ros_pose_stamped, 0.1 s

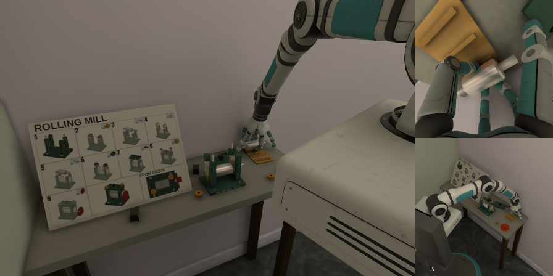R 659 -367 830, 21 -7 -97, 92 -31 23, 35, tips 0 -28 146, 97 -31 142, 12 21 145, -12 21 145, -95 -31 142. Base. Camera 45 405 1364, 68 -57 -46, -64 -77 0
pose: {position: {x: 0.6587, y: -0.3674, z: 0.8303}, orientation: {x: 0.808, y: 0.579, z: 0.067, w: 0.091}}
gripper: {position: 0.0353}
thumb: {thumb_x: 0.0000, thumb_y: -0.0282, thumb_z: 0.1456}
index: {index_x: 0.0968, index_y: -0.0314, index_z: 0.1417}
middle: {middle_x: 0.0121, middle_y: 0.0214, middle_z: 0.1447}
ring: {ring_x: -0.0119, ring_y: 0.0211, ring_z: 0.1452}
little: {little_x: -0.0953, little_y: -0.0310, little_z: 0.1424}
base: {forward: 0.0000, left: 0.0000, turn_left: 0.000}

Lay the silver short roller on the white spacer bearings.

pose: {position: {x: 0.6591, y: -0.3674, z: 0.8320}, orientation: {x: 0.808, y: 0.578, z: 0.067, w: 0.092}}
gripper: {position: 0.0206}
thumb: {thumb_x: 0.0000, thumb_y: 0.0033, thumb_z: 0.1260}
index: {index_x: 0.0921, index_y: -0.0302, index_z: 0.1439}
middle: {middle_x: 0.0052, middle_y: -0.0026, middle_z: 0.1317}
ring: {ring_x: -0.0060, ring_y: -0.0049, ring_z: 0.1312}
little: {little_x: -0.0921, little_y: -0.0303, little_z: 0.1438}
base: {forward: -0.0001, left: -0.0001, turn_left: 0.000}
